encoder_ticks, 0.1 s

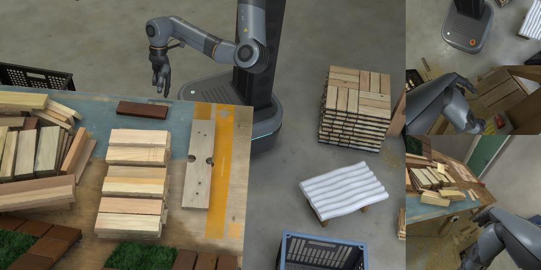R joints 89 39 -57 95 -119 94 -111, 538 52 1015, 0 0 -100, 100 0 0, 96, tips 17 -13 122, 29 106 124, 6 107 125, -18 107 121. L joints 16 58 -54 130 29 -96 -54, 405 268 705, 41 71 -57, 28 50 82, 39, tips 17 -9 123, 27 -84 125, 6 -44 75, -13 -41 66. Torso joints 547. Camera 698 1406 1853, -24 -60 -77, -93 37 0
3061,2495,1400,3128,700,3121,782,96,17,-13,122,29,106,124,6,107,125,-18,107,121,2227,2709,1436,3531,2382,951,1430,39,17,-9,123,27,-84,125,6,-44,75,-13,-41,66,547

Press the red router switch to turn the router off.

3062,2494,1400,3127,699,3121,783,96,17,-13,122,29,106,124,6,107,125,-18,107,121,2214,2718,1432,3518,2372,977,1425,39,17,-9,123,27,-84,125,6,-44,75,-13,-41,66,547
